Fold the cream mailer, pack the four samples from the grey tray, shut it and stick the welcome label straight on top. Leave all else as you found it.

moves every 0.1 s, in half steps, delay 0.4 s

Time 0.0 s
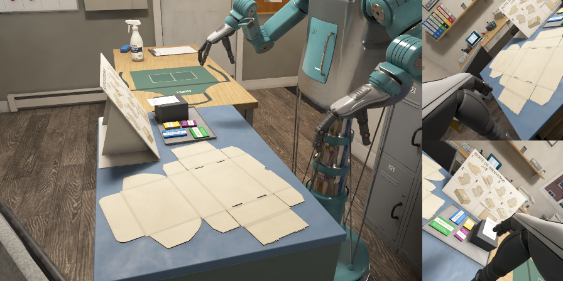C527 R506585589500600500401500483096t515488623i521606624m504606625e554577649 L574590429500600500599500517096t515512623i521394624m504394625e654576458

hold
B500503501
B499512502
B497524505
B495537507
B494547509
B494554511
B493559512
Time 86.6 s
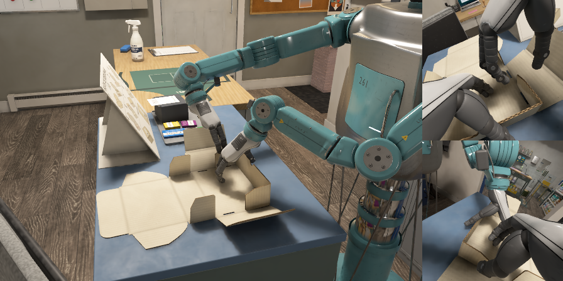C527 R505620489525596508527501404046t515516624i521577625m504577626e542566544 L519634476512591540587471541093t515507624i521400625m504399626e593599425

R450496481489498537500 Lt501493501
R450496481487500536500e500498516 Lt501494501i500499499
R451498483487500536500 Lt500496501m499503501
R454502483487498536500 Lt500499500i500498499m499501501
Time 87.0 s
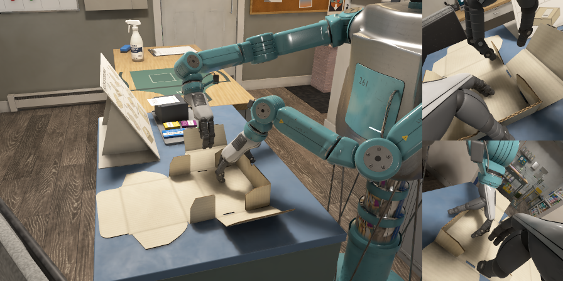C527 R493616485497600498528499404046t515516624i521577625m504577626e541564549 L519634476513591540586470540089t515506625i521406627m505398624e593599425

R459524484489498531500 Lt500499500i500497500
R467542488491498525500 Lt500499500
R481534492494500515500 Lt500501500i500498500m499500501
R492514499 Lt500501500
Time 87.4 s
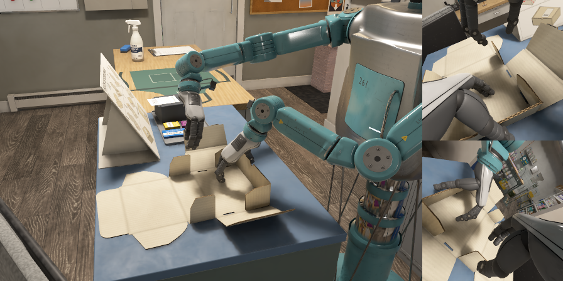C527 R484615481474596491529499404046t515516624i521577625m504577626e541564551 L519634476513591540586470541088t515505625i521405626m505399624e593599425

hold
Lt500499500
Li500499500
hold
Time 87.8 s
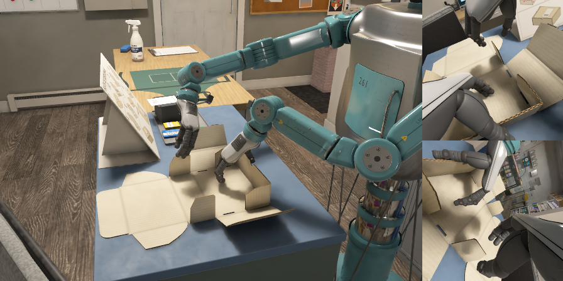C527 R478621479461591486530498405046t515516624i521577625m504577626e542569550 L519635476513591540586470541092t515507624i521402626m505400624e593599425

hold
R497526500t500504500i500497500m500496500 Lt500499501
R496550501t500505500i500495500m500494500 Lm499499502
R496554501t500505500
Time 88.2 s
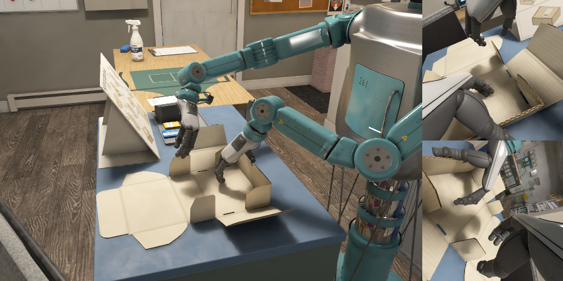C527 R478621479460591486530498405046t515516624i521577625m504577626e543569550 L519635476513591540586470541093t515508624i521401626m505400624e593599425

R497540500t500504500i500496500m500494500
R497526500t500504500i500496500m500494500
R497514500t500504500i500496500m500494500
R497506500t500504500i500496500m500494500
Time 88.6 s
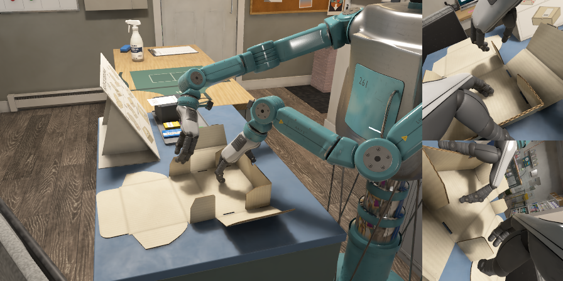C527 R478627479461591486530498405038t515520624i521573625m504572626e543571548 L519635476513591540586470541095t515510624i521401626m505399624e593599425

Rt499504500i500496500m500494500
Rt499504500i500496500m500494500
Rt500505500i500496500m500494499
Rt500505500i500496500m500494499
